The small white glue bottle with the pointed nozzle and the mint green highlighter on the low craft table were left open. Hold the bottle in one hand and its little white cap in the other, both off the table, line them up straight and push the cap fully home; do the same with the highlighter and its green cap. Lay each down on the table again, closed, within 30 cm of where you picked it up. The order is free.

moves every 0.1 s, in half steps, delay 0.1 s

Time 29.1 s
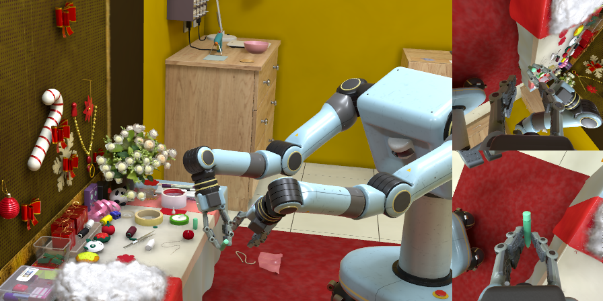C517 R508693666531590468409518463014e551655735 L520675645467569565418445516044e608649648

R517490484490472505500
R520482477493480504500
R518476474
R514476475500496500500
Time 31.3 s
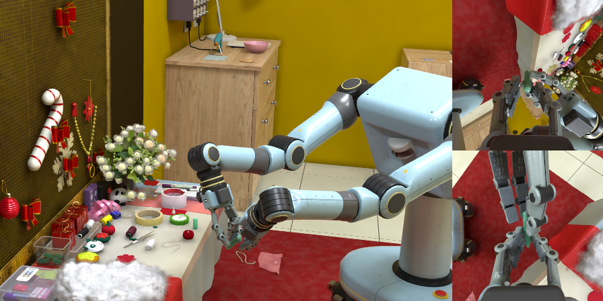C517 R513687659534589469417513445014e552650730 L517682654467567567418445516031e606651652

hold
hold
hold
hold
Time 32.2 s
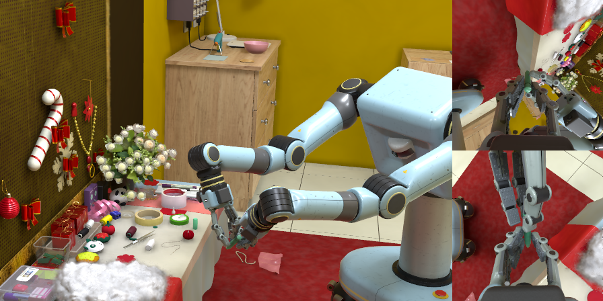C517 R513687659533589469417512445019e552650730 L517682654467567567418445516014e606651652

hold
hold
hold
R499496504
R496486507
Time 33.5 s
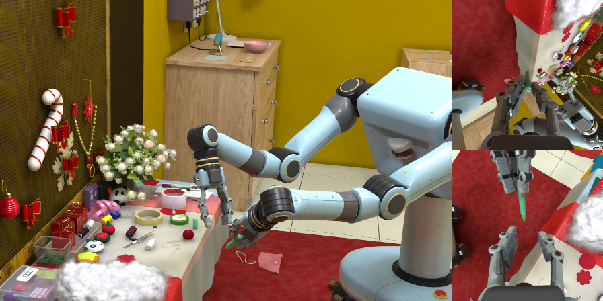C517 R503681674520589460410501457042e551665742 L517682654467567567419444516014e607652653

R462518605501524517500 L516496517509506524500
R465520608504522516500 L517494520511508526500
R469520610508518515500 L520494523510508528500
R472520613512516514500 L520492523508508530500
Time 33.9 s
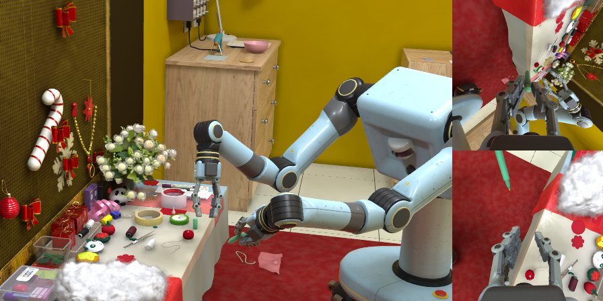C517 R494684697499590456404487476029e552677759 L520681658460557572429431516014e612663654

R474522613514514515500 L523492522508508530500
R478524613517512513500 L523490522508508530500
R482524614519510514500 L525490522508508530500
R486524613523508513500 L527490523508508530500
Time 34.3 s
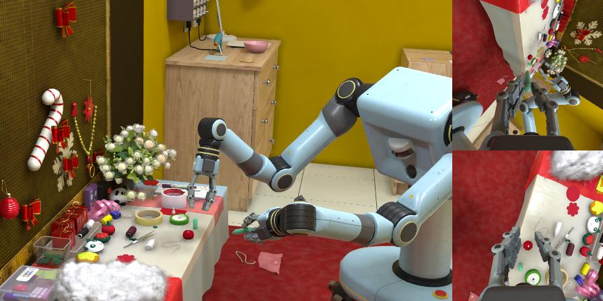C517 R489688720485592465404478485029e552683777 L524679662453544576446417515014e618673658

R489530603522506511500 L527490523508506530500
R493538586519504508500 L527490521508506530500
R496546560515502507500 L529490521508504530500
R498550533 L531488520508504530500
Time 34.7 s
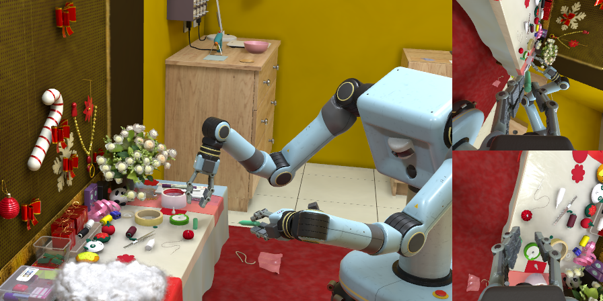C517 R486694741476595479405473486029e554684795 L530676667449530580466407513014e625681661

R500544513504500501500 L532486520507504531500
R501530504 L533486521505504531500
R502516501 L533486523505504531500
L535486521505504531500
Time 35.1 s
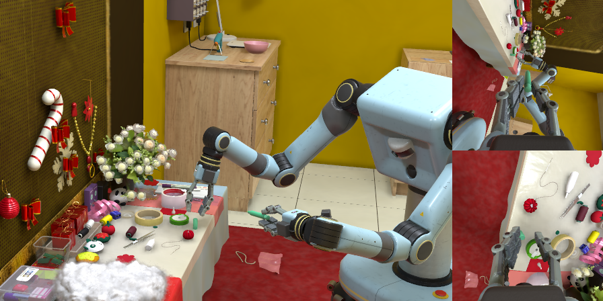C517 R486703745474595483405472485029e557687798 L536673671445515582487401509014e632688665

L537484522506504529500
L538484520506502529500
L537482522505502531500
L539484522505500531500
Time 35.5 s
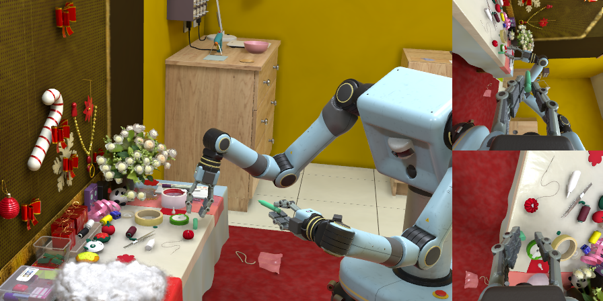C517 R486703745474595483405472485029e557687798 L543670674445502584506400507014e639694669

L538484520506500529500
L533486516505500525500
L524490511503502518500
L514496509503502511500
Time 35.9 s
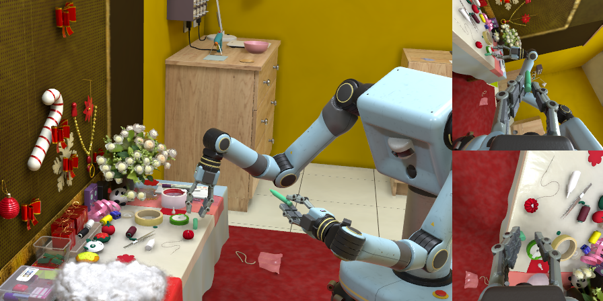C517 R486703745474595483405472485029e557687798 L551667678446488583526404503014e645698674

hold
L502500501
hold
hold
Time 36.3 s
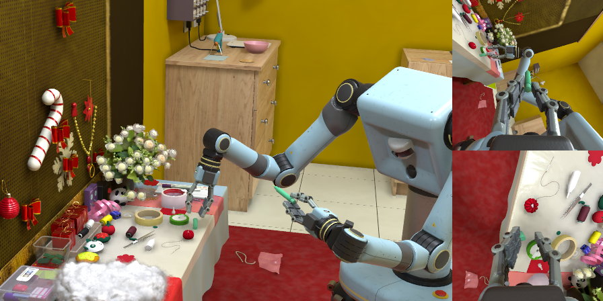C517 R486703745474595483405472485029e557687798 L553666680447483583533406502014e646699675

hold
R501504504503500497500
R501510509507500492500
R500516515511498485500
R501524517515498479500
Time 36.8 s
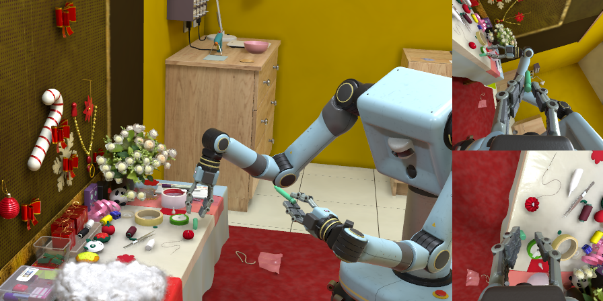C517 R486704746477596485405475484029e557687797 L553665680447483583533406502014e646699675

R500528515515498477500
R501534511515498479500
R501536504513500483500
R500536500510500488500
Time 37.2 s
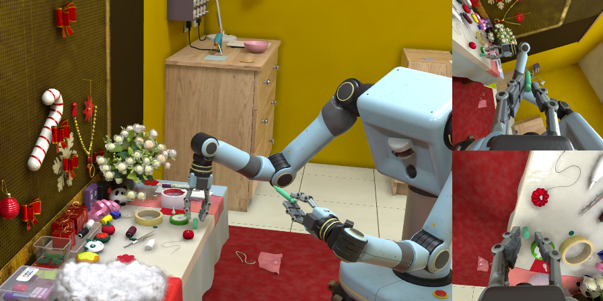C517 R486710749492600495402491481029e554685791 L553665680447483583533406502014e646699675

R500530500507500492500
R500522500504500495500
R500512500
R500506500
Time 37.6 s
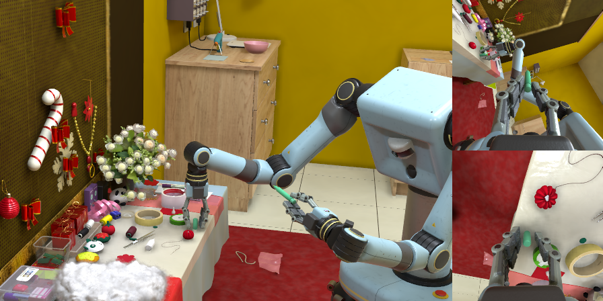C517 R486716749499600500402499481029e553684787 L553665680447483583533406502014e646699675

R502502501500500500500
R502502501500500500471
hold
hold
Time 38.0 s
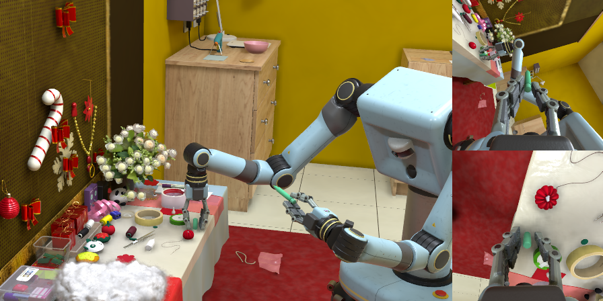C517 R486716749499600500402500481026e553685786 L553665680447483583533406502014e646699675

hold
hold
hold
hold
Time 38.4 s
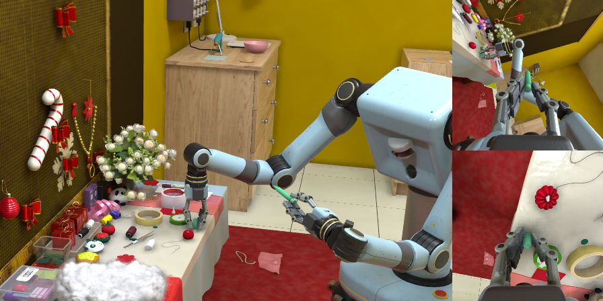C517 R486716749499600500402499481013e553685786 L553665680447483583533406502014e646699675

hold
R500496500497500503500
R498486499495500509500
R498468499491500514500
R496448499488500519500
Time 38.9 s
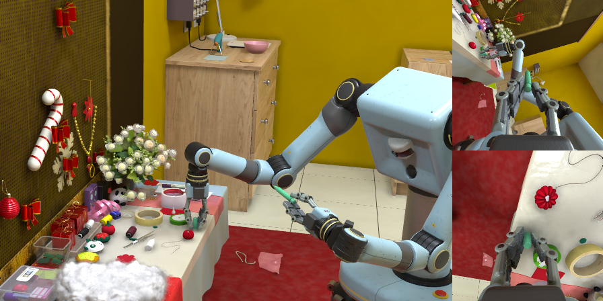C517 R486715749497600499402496481013e554685788 L553665680447483583533406502014e646699675

R499434496483498520500
R503426490482496518500
R515434479478492510500
R525448468475488501500
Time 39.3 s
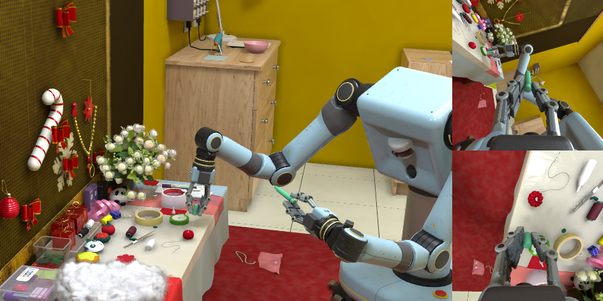C517 R486702748483598488404481481013e554684796 L553665680447483583533406501014e646698675

R534462458471482491500
R539466453469480486500
R544468453467480484500
R546468451467480484500
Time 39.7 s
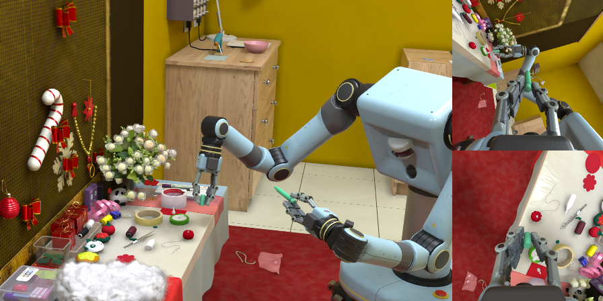C517 R492693740488594468406479474013e552682801 L553665680447483583533406502014e646699675

R548466452467480484500
R548466454467480484500
R549464456467482484500
R548464458468482482500
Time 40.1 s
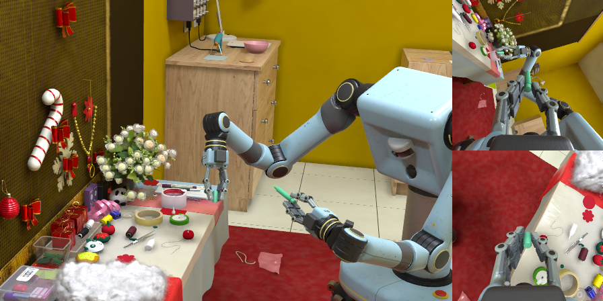C517 R502685731504585448408483466013e552681804 L553665680447483583533406502014e646699675

R548464458466482481500
R548464460467482479500
R547462462467484479500
R547462464467484479500
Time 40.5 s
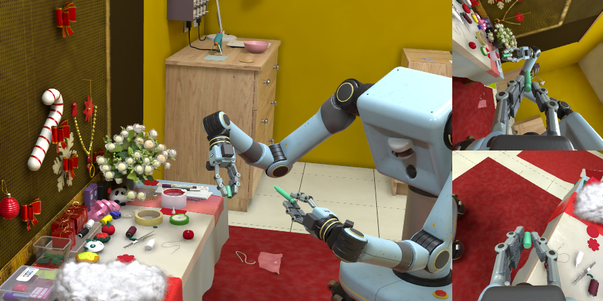C517 R512678722521570432410486458013e552681805 L553665680447483583533406502014e646699675

R548462467467486479500
R547460468469486478500
R546460472469486478500
R544462472469486478500
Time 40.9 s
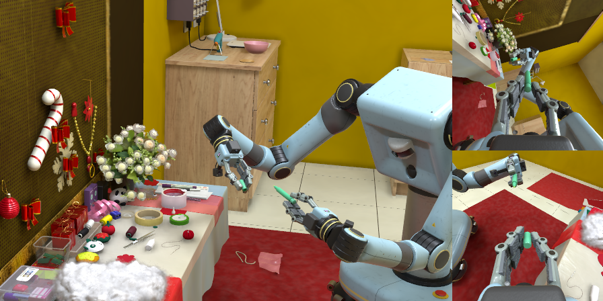C517 R521670716535552422413488452013e554683805 L553665680447483583533406502014e646699675

R542464471471488479500
R540468471475490480500
R540480466481492486500
R537494461488494492500
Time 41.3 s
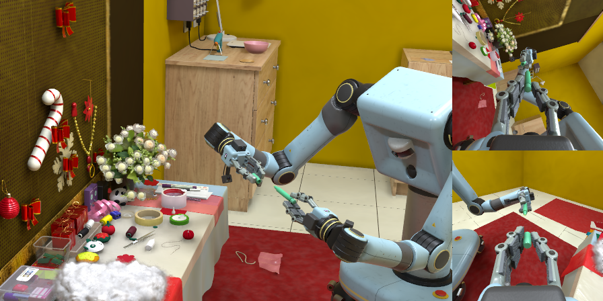C517 R531661709550526418416491446013e557686800 L553665680447483583533406502014e646699675

R528502463
R520506470
R512504483
hold
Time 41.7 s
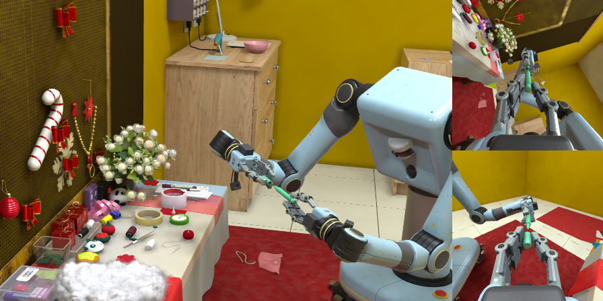C517 R537661702553520418417491444013e561690792 L553665680447483583533406502014e646699675

hold
hold
R503502497
R504502493498502499500
R506500487
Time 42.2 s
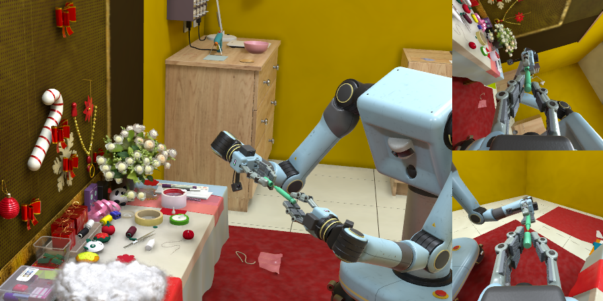C517 R538661701553520418417491444013e562691791 L553665680447483583533406502014e646699675

R509500484497502497500
R512502483
R512504483498502499500
R512504483
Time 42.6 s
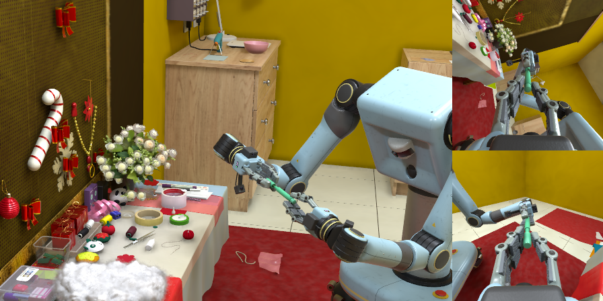C517 R539661698553518417417491445013e564692788 L553665680447483583533406502014e646699675

R512504483
R511506485
R510504486
R508504488
